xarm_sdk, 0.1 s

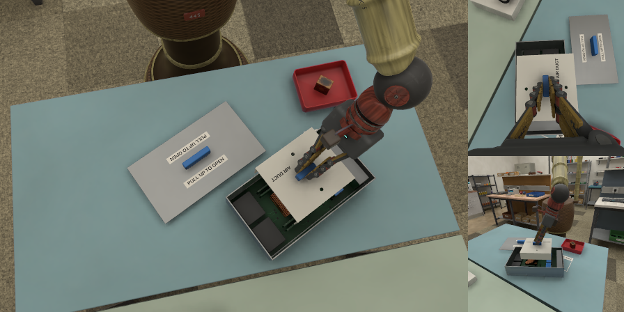R 733 135 168, 15 -39 -91, -94 -35 0, 13. Camera 873 -80 914, -27 8 -96, 28 96 1
arm.set_servo_cartesian([733.1, 134.7, 167.6, -179.8, -24.9, -69.5])
arm.set_gripper_position(85)

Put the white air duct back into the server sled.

arm.set_servo_cartesian([744.7, 153.2, 134.3, -179.4, -24.8, -69.5])
arm.set_gripper_position(0)
